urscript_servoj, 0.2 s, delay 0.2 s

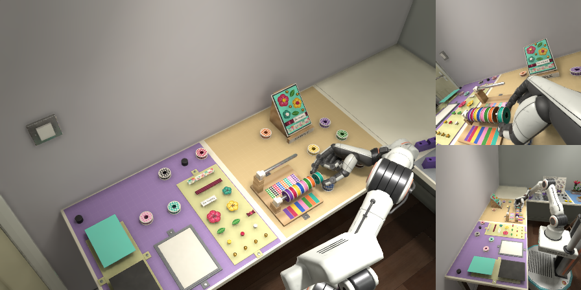R joints 59 42 88 18 113 -103, 470 -271 863, -12 86 -50, 99 13 -1, 24, tips 21 35 176, 21 97 178, 9 64 89, -15 61 80, -31 59 72. Torso joints 384. Base. Camera -205 461 2147, 58 -27 -77, -43 -90 0
servoj([1.0329, 0.7258, 1.5441, 0.3197, 1.9783, -1.7905])
rq_move(210)
set_thumb([0.021, 0.035, 0.176])
set_index([0.021, 0.097, 0.178])
set_middle([0.009, 0.064, 0.089])
set_ring([-0.015, 0.061, 0.080])
set_little([-0.031, 0.059, 0.072])
set_torso([0.384])
set_base([0.000, 0.000, 0.0000])

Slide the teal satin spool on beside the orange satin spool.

servoj([1.0152, 0.6971, 1.5950, 0.3381, 1.9530, -1.7912])
rq_move(239)
set_thumb([0.022, 0.045, 0.175])
set_index([0.022, 0.088, 0.176])
set_ring([-0.015, 0.061, 0.079])
set_base([0.000, 0.000, 0.0001])
